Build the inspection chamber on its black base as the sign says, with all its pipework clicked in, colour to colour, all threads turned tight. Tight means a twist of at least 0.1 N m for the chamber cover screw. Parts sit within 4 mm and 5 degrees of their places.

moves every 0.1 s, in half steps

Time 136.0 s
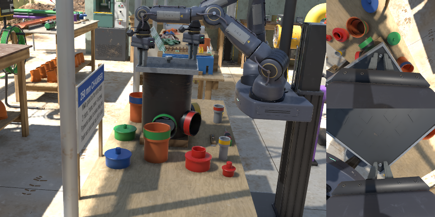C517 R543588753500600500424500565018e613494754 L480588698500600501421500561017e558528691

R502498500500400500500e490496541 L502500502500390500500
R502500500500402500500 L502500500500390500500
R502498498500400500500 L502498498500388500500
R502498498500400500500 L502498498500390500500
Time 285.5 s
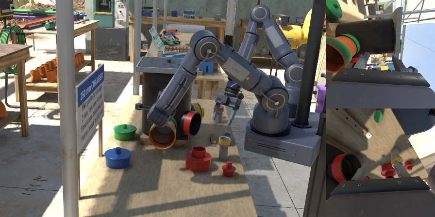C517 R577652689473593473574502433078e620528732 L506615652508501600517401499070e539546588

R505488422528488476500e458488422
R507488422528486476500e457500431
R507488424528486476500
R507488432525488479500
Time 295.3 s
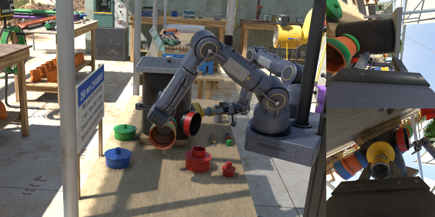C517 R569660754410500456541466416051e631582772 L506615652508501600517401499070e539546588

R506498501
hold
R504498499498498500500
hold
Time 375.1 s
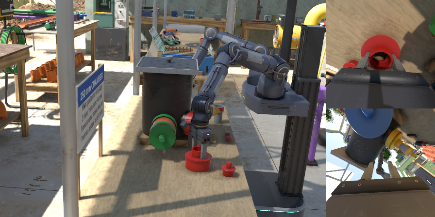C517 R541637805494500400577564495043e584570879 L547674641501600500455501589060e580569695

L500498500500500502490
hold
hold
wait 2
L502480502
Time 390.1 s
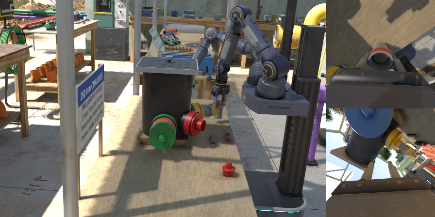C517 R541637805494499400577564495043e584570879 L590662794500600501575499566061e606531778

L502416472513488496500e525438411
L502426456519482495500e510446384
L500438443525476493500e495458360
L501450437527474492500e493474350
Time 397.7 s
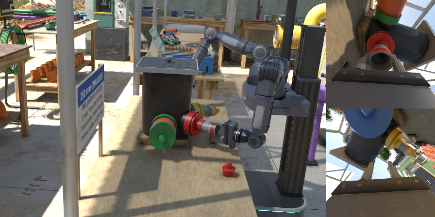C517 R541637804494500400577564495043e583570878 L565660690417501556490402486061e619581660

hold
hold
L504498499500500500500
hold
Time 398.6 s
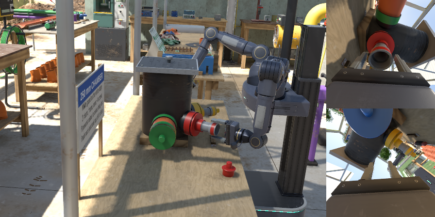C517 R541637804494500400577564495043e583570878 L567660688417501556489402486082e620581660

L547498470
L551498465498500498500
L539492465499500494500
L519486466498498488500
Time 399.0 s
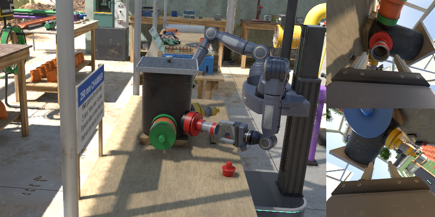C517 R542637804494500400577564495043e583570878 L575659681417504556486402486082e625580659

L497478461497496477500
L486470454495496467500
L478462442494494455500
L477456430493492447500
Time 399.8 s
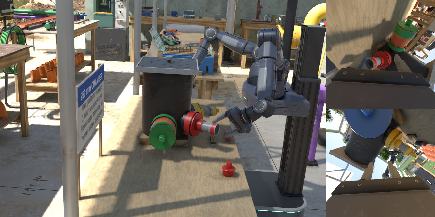C517 R541637804494500400577564495043e583570878 L570648655434563541428431492082e618548674

L512510427478482442500
L518518428475480444500e450486539
L522524432475482446500
L524524433474482444500
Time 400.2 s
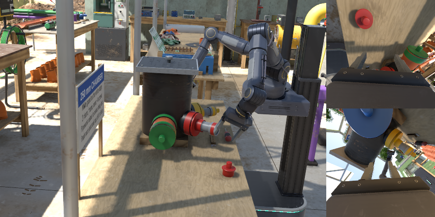C517 R541637804494500400577564495043e583570878 L573652640461589521408462490082e609544682

L523520437475482446500
L522516441477484448500
L519514448480486457500
L517510462484490468500
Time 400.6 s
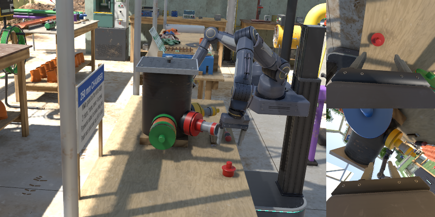C517 R541637804494500400577564495043e583570878 L577655628491600504402492483082e597550687

L514508474489492478500
L508506485494496487500
L505504495497498494500
hold
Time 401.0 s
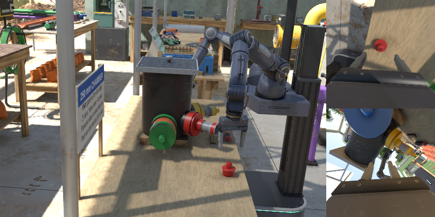C517 R541637804494500400577564495043e583570878 L578657625500600500402500481082e592554689

hold
hold
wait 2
L502516500500500500466
L502536500
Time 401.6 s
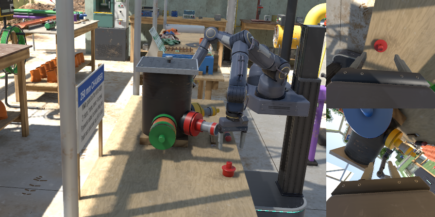C517 R541637804494500400577564495043e583570878 L578659625500600500402500481082e592555689

L502558500
L502568500
L502572500
L502564500
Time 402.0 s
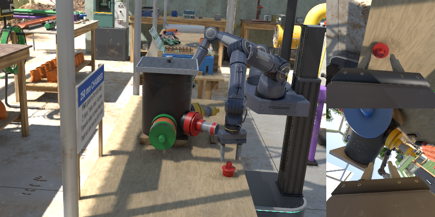C517 R541637804494500400577564495043e583570878 L579673625500600500402500481050e590564685

L502550502
L502534502
L500516502
hold
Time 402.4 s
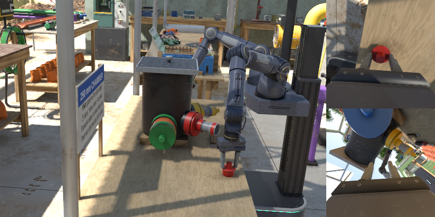C517 R541637804494500400577564495043e583570878 L578679625500600500402500481048e590569683

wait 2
L502498500500500500460
L502498500500500500460
L502498502500500500460
hold
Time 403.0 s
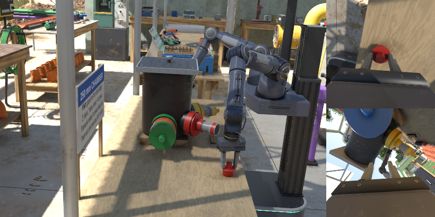C517 R541637804494500400577564495043e583570878 L578679625500600500402500481037e590569683

L502498502500500500460
L502498500500500500470
hold
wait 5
L502480502
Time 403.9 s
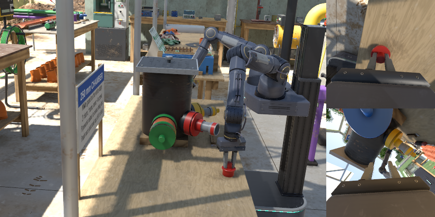C517 R541637804494500400577564495043e583570878 L578679625500600500402500481022e590569683

L502462502
L501452504502498502500e500472512
L501458510505498505500
L501474520511496512500
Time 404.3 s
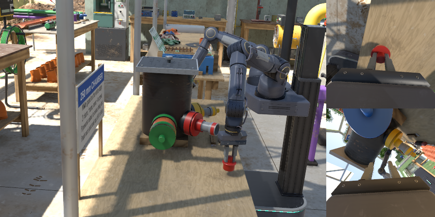C517 R541637804494500400577564495043e583570878 L579672626499600502402499480022e590564685

L499488534520494519500
L501498549528492528500
L500500561535490535500
L499500568541488540500
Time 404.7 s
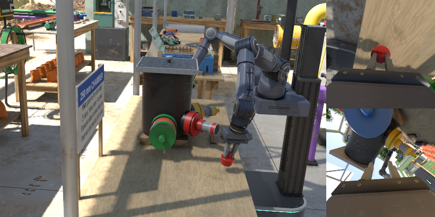C517 R541637804494500400577564495043e583570878 L578671635481596519405486473022e598560679

L498498574545488543500
L499492577546486547500
L501488577546486547500
L506484576548486545500
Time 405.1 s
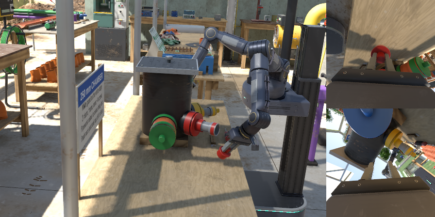C517 R542637804494500400577564495043e583570878 L578670649451576543415469458022e610562670

L509480578548488545500
L512472572546488545500
L516468575548486545500e545552466
L519468569547486543500e538556471
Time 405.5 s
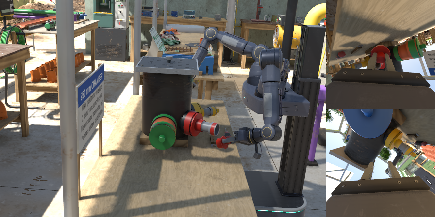C517 R541637804494500400577564495043e583570878 L579665665427539557431462438022e621570662

L519468563543488538500
L517472551534490531500
L513478538527492526500
L506488527518496517500
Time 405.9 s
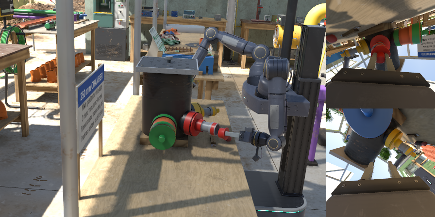C517 R541637804494500400577564495043e583570878 L582660675417507556446465424022e627580658

L501496518511498510500
hold
hold
L502498502
hold
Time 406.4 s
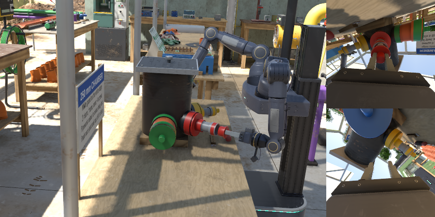C517 R541637804494500400577564495043e583570878 L582660678417500555448466422022e628582657

hold
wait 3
L495498505
L488498511500500502500
L484498514
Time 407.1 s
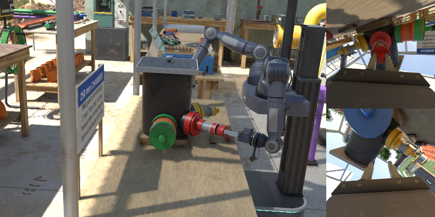C517 R541637804494500400577564495043e583570878 L581660679417500556448466422022e627582658

L486498512
L486498512
L488498511
hold
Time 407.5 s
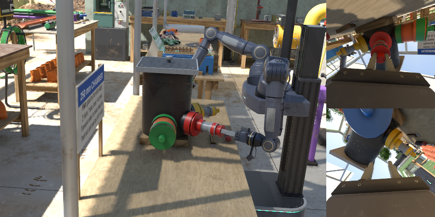C517 R541637804494500400577564495043e583570878 L578660681417500556448466422022e626582658

L497498504
hold
hold
L491498509
L477498517
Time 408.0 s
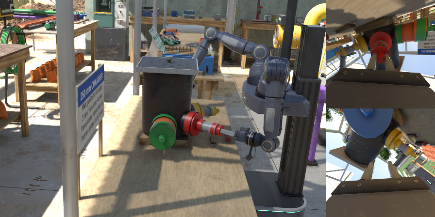C517 R542637804494500400577564495043e583570878 L577660681417500556448466422022e625582658

L471496522
L471496522502502500500
L473496522502502502500
L466496528
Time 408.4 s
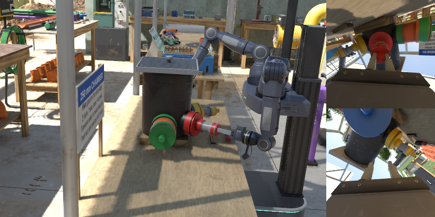C517 R542637803494500400577564496043e583571878 L574660684417500556448466422022e623582659

L466496528
hold
L497498504500500500500 B500500500
hold
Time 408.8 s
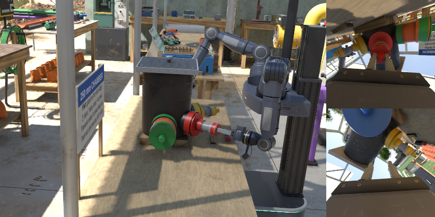C517 R542637803494500400577564495043e583571878 L574659684417500556448466422022e624582659

hold
hold
hold
L497498504
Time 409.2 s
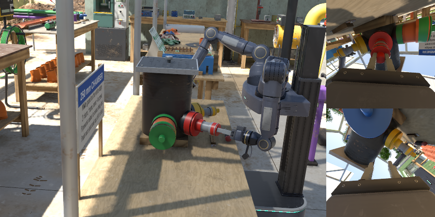C517 R542637803494500400577564495043e583571878 L574660684417500556448466422022e624582659

L500498502
L502498502
L504498501
L506498499
L506500497
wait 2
L506500497500500500520
hold
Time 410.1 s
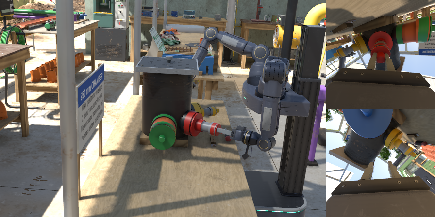C517 R542637803494500400577564495043e583570878 L574660684417500556448466422022e624582659

hold
hold
hold
L504498501
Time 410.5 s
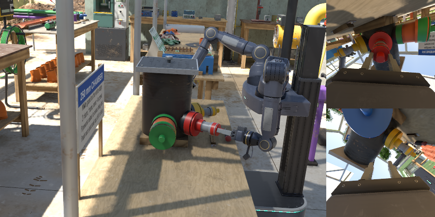C517 R542637803494500400577564496043e583570878 L575660683417500555448466422042e624582658

hold
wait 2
R502492512 L515498492
R504486527 L529498482
R504478545 L544494472
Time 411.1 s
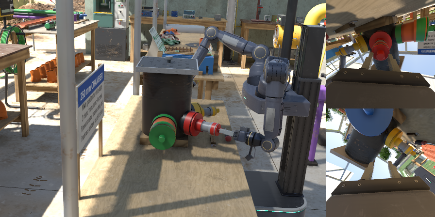C517 R542635806494500400577564496043e584569879 L578660680417500556448466422042e626582658

R504472557 L547490468
R504468561 L536474475
R504472555 L514458486502498500500
R504478545 L493434495502496498500
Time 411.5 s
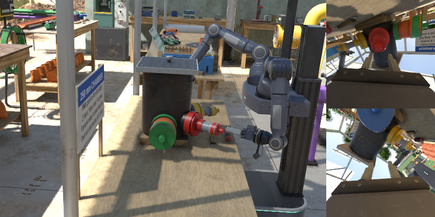C517 R542630817494500400577564495043e588565883 L584655676417500555448466421042e630578657

R504484533 L482418501502494498500
R503490519 L477402507500496498500
L481396509
L490398511500502500500
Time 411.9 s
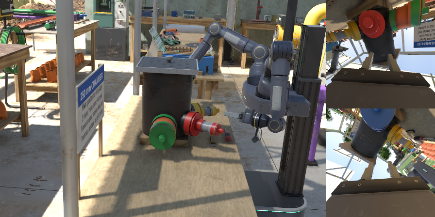C517 R543628821494500400577564496043e590563885 L579634677415501553450468420042e630560663

L500414514500504502500
L506432513499504504500
L507452511497504504500
L505478507
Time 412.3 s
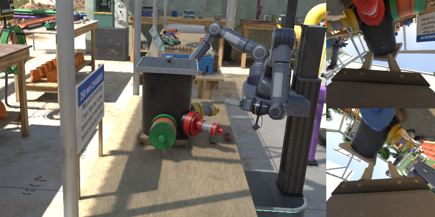C517 R543628821494500400577564495043e590563885 L580622679416500555448466421042e632547669

L503496505500504502500
L504504503
hold
hold
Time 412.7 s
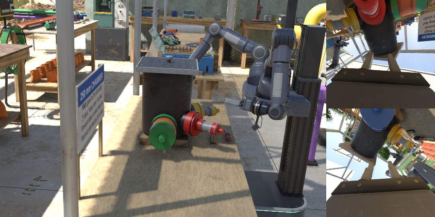C517 R543628821494500400577564496043e590563885 L580622679417500556447466422042e632547669

hold
hold
hold
hold
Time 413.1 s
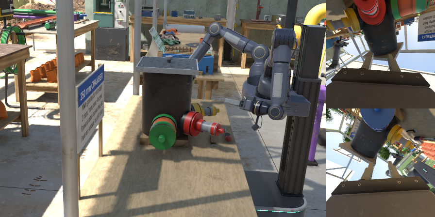C517 R543628821494500400577564496043e590563885 L580622679417500556447466422042e632547669

hold
hold
hold
hold
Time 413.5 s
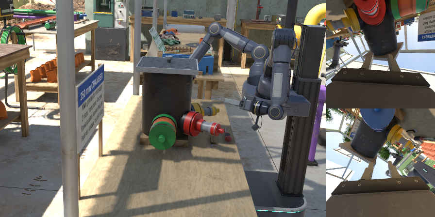C517 R543628821494500400577564496043e590563885 L580622679417500556447466422042e632547669

done
